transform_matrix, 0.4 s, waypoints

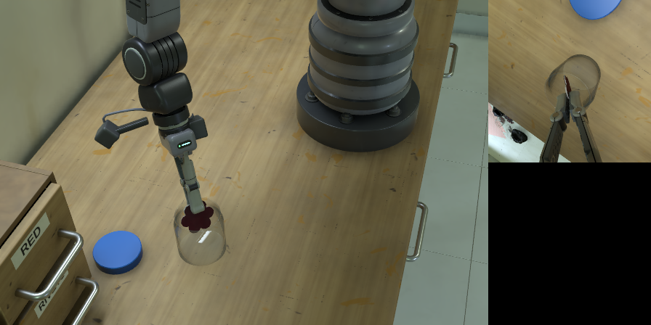R 351 138 89, 0 36 -93, 1 -93 -36, 1. Camera 529 719 713, -29 -67 -68, -90 44 -5
matrix: 1.000 0.011 -0.004 0.351 0.011 -0.934 0.356 0.138 0.000 -0.356 -0.935 0.089; gripper: 0.001

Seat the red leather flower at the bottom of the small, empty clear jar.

matrix: 1.000 0.011 -0.002 0.352 0.011 -0.956 0.293 0.152 0.001 -0.293 -0.956 0.059; gripper: 0.000
